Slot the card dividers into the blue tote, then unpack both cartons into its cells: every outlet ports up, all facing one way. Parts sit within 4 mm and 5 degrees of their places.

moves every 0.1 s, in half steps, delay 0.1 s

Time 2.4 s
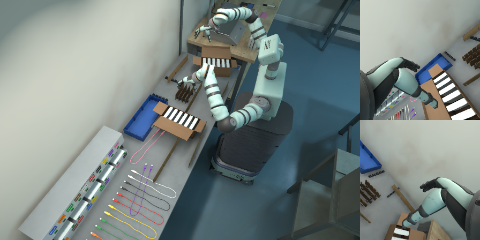C555 R548732583500600500406500534081t513490603i518589604m503590605e630709616 L522746482500600500594500466081t513510603i518411604m503410605e570733411

B476510542
L512492487502500501500 B472511550
L510494486 B473510547
B480508534
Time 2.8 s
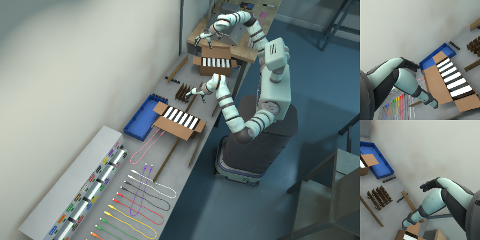C555 R549732560500600500402500521081t513490603i518589604m503590605e626708606 L536746457500600500598500479081t513510603i518411604m503410605e589733395

B491504516
hold
hold
hold
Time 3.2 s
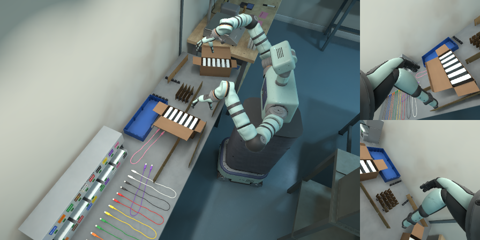C555 R549732553500600500402500517081t513490603i518589604m503590605e624709600 L541746449500600500599500483081t513510603i518411604m503410605e599733388

hold
hold
hold
hold
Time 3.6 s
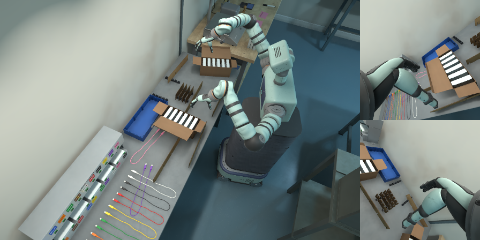C555 R550732552500600500401500517081t513490603i518589604m503590605e624708600 L541745448500600500599500483081t513510603i518411604m503410605e600733387

hold
hold
hold
R507496496498500501500
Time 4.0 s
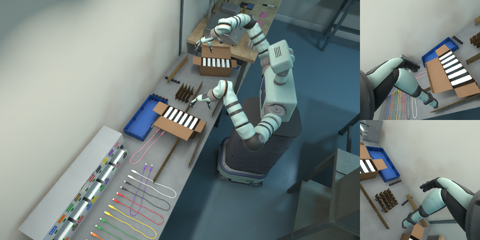C555 R548732553500600500402500517081t513490603i518589604m503590605e624709599 L540746449500600500599500483081t513510603i518411604m503410605e599733388

R508498486492500500500
R506504477482500499500e496504501
R505510466470500496500e496508505
R507510452460500495500e493514509
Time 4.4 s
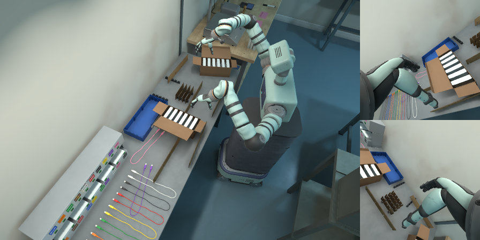C555 R550733548501599490402503517081t513490603i518589604m503590605e624709600 L541746449500600500599500483081t513510603i518411604m503410605e599733387

R510506441450502492500e493516511
R517502430437506487500e492520512
R524492421427510480500e494522515
R529480417416514473500e493526517
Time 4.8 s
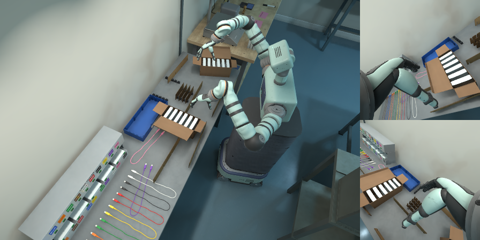C555 R552735533508587451403518516081t513490603i518589604m503590605e623712602 L540746449500600500599500483081t513510603i518411604m503410605e599733387

R529462419406518464500e495528519
R527446426399524453500e495530519
R523426440392528439500e496532522
R515414463385530427500e498532522
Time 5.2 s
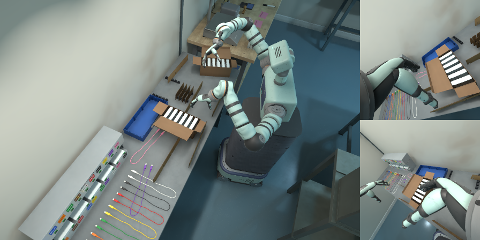C555 R557726516515540410413550508081t513490603i518589604m503590605e622717606 L540746449500600500599500483081t513510603i518411604m503410605e599733388

R499410487381532413500e499536525
R481414516380532402500e499540525
R464426542378530392500e498540522
R449452565378528385500
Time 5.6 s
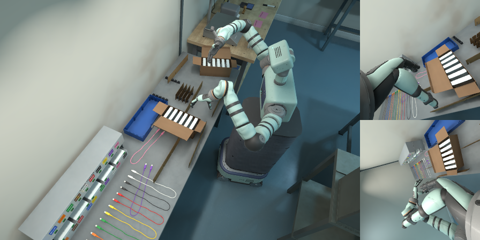C555 R555703513480446418464582455081t513490603i518589604m503590605e622724611 L541746449500600500599500483081t513510603i518411604m503410605e599733387

R440484583379528382500
R439522593380528378500
R445556593386530379500
R457584588391532383500
